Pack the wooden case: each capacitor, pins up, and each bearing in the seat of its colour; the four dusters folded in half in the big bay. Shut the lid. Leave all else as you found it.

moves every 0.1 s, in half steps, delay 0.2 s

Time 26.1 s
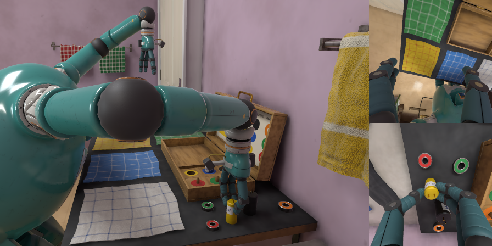C514 R535592392500600500476500597018t500482645i512518647m488516646e483521340 L463518549500600500544500410126t500575645i512426647m488426647e401494573

R498448499
R495444502
R492448509m500491497
R489458519
R485468530t500512495i500489496
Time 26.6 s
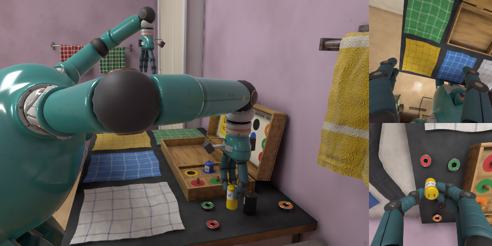C514 R534580393500600500476500597018t500482645i512518647m488516646e481518340 L463518549500600500544500410126t500575645i512426647m488426647e401494573

R480482541
R476490551
R474496554
R473500556
R473500556
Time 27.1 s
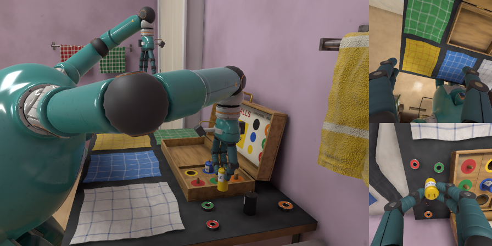C514 R528575405500600500477500597018t500482645i512518647m488516646e486520343 L463518549500600500544500410126t500575645i512426647m488426647e401494573

R473498556
R473498556e528512532
R473500556499500502500e528512536
R473498558
R473500558
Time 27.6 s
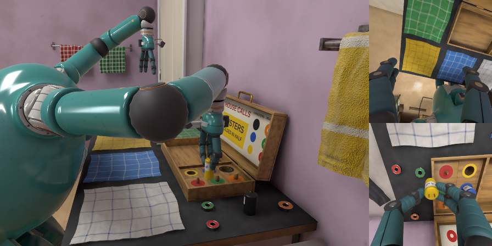C514 R521574420500600500477500597018t500482645i512518647m488516646e494525352 L463518549500600500544500410126t500575645i512426647m488426647e401494573

R473498556
R471498555
R474504554
R479512554
R484520546
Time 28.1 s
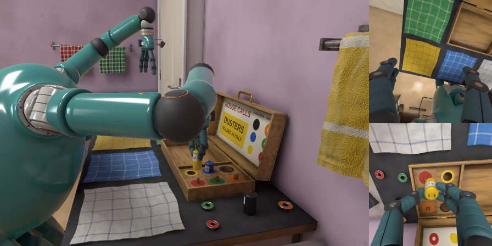C514 R513574436500600500477500597018t500482645i512518647m488516646e501529364 L463518549500600500544500410126t500575645i512426647m488426647e401494573

R490526537
R496526529
R498520519
R500512511
hold
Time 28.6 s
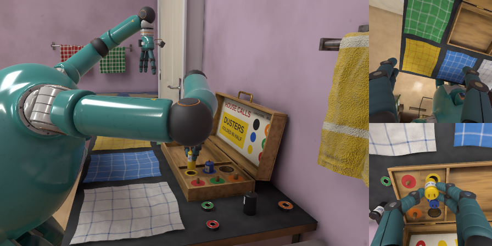C514 R511580445500600500477500597018t500482645i512518647m488516646e505534372 L463518549500600500544500410126t500575645i512426647m488426647e401494573

hold
hold
R500502500503500499500
R500506500
R498508499504500500500
R497512501505500498500
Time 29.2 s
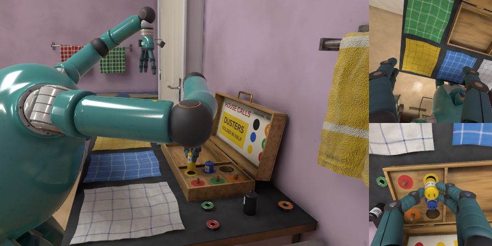C514 R511582446500600501477499597018t500482645i512518647m488516646e505535372 L463518549500600500544500410126t500575645i512426647m488426647e401494573

R500512500505500498500
R502512501
R500512500
R500514500
R500514500
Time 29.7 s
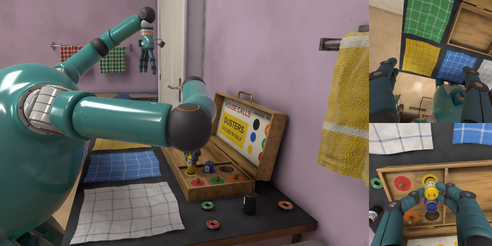C514 R511585446501600504477496597018t500482645i512518647m488516646e504536370 L463518549500600500544500410126t500575645i512426647m488426647e401494573

R500514500
R500512500
R500512500
R500512500
R500512500
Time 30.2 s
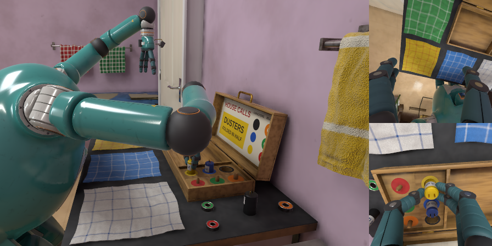C514 R511589446501600504477496597018t500482645i512518647m488516646e504538370 L463518549500600500544500410126t500575645i512426647m488426647e401494573

R500512500
R500510500
R500506500
R500506500e500494496
hold
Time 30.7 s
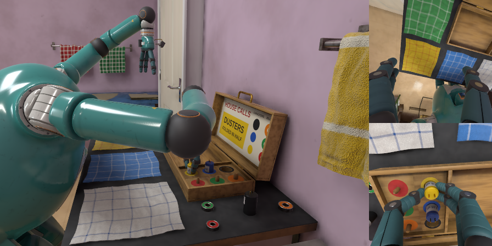C514 R511591446501600504477496597017t500482645i512518647m488516646e504539369 L463518549500600500544500410126t500575645i512426647m488426647e401494573

R500504500500500500500
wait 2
Rt500506498i500494498m500495498
Rt500501500i500499500m500499500
Rt500499500i500502500m500502500
Rt500497500i500503500m500503500
Rt500496500i500504500m500504500
Rt500497500
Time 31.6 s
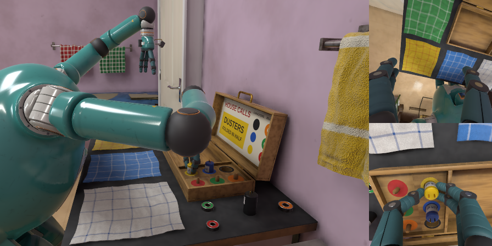C514 R511591446501600505476496597022t500480645i512520647m488517646e504538369 L463518549500600500544500410126t500575645i512426647m488426647e401495573

Rm500504500
hold
R500498500t500499500
hold
R500498500
